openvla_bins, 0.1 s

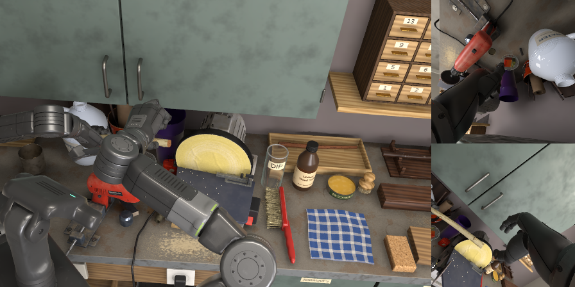R -137 -31 1040, 29 21 93, 3 -98 21, 50, tips 15 14 124, 24 79 125, 6 79 125, -10 41 66, -21 39 59. L -323 -60 1308, 38 -49 78, -17 -87 -47, 0, tips 54 -100 78, 23 -47 57, 5 -45 55, -12 -45 57, -29 -45 57. Camera 1119, 7 -74 -67

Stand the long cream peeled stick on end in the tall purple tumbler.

127 127 127 128 128 129 133 128 128 128 128 128 128 128 128 128 128 128 128 128 128 128 123 121 132 140 122 128 0 128 128 128 128 128 127 128 128 127 128 128 128 128 128 128
